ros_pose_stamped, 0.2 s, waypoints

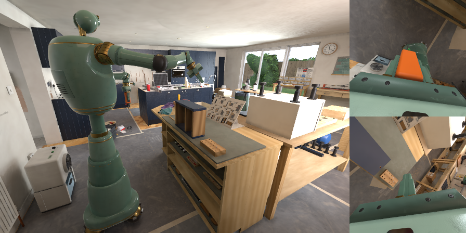R 491 -639 1328, 35 -50 -79, 47 -64 61, 0. L 374 81 1141, 0 0 -100, -36 -93 0, 42. Base. Camera -547 -1081 1431, 79 52 -32, 55 -83 -1
right_pose: {position: {x: 0.4908, y: -0.6389, z: 1.3278}, orientation: {x: 0.900, y: 0.292, z: 0.092, w: 0.310}}
right_gripper: {position: 0.0000}
left_pose: {position: {x: 0.3743, y: 0.0813, z: 1.1413}, orientation: {x: -0.983, y: 0.184, z: 0.000, w: 0.001}}
left_gripper: {position: 0.0418}
base: {forward: 0.0000, left: 0.0000, turn_left: 0.000}

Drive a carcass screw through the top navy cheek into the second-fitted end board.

right_pose: {position: {x: 0.4904, y: -0.6398, z: 1.3279}, orientation: {x: 0.899, y: 0.293, z: 0.092, w: 0.311}}
left_pose: {position: {x: 0.3749, y: 0.0817, z: 1.1424}, orientation: {x: -0.984, y: 0.179, z: -0.003, w: 0.001}}
left_gripper: {position: 0.0318}
base: {forward: 0.0052, left: -0.0218, turn_left: -0.018}
